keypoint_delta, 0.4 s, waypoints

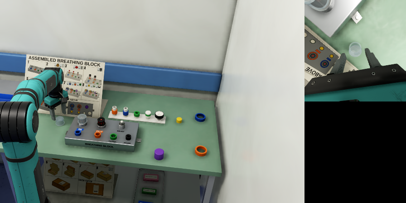R -417 989 1266, 0 100 0, -58 0 -81, 57. Base. Camera 1845, 3 57 82, 100 -5 0

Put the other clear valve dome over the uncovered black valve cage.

R500529500 B500500500
